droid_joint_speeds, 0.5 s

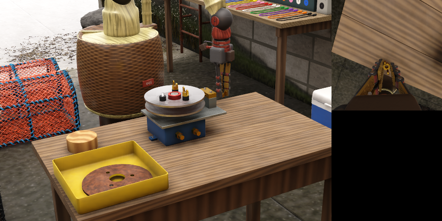R joints -7 24 35 93 0 28 -5, 569 69 55, 1 0 -100, 23 -97 0, 18. Torso joints 265. Base. Camera 1846 -1271 727, -71 59 -37, 65 76 -4

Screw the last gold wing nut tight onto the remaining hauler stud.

[0.00, -0.05, -0.02, 0.03, 0.01, 0.04, -0.06, 1.00, 0.000, 0.000, 0.000, 0.000]
